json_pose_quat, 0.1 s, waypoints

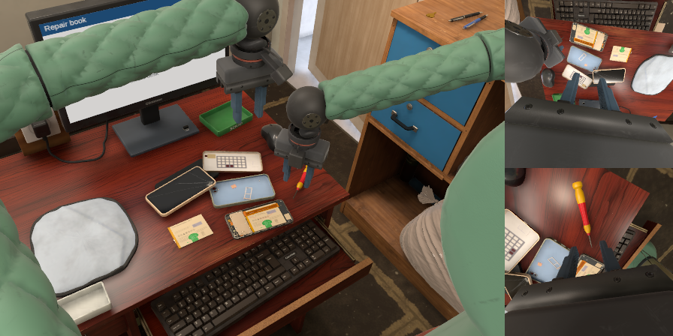R 640 -289 57, 0 0 -100, -82 -57 1, 40. L 672 -164 279, 0 0 -100, 12 99 0, 35. Base. Camera 95 211 824, 58 -40 -71, -53 -85 4
{"right": {"position": [0.640, -0.289, 0.057], "rotation": [0.003, 0.887, -0.462, -0.001], "gripper": 0.040}, "left": {"position": [0.672, -0.164, 0.279], "rotation": [0.001, -0.058, -0.998, 0.001], "gripper": 0.035}, "base": [0.000, 0.000, 0.000]}

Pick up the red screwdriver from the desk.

{"right": {"position": [0.638, -0.289, 0.039], "rotation": [-0.002, 0.888, -0.459, 0.000], "gripper": 0.020}, "left": {"position": [0.672, -0.165, 0.279]}}
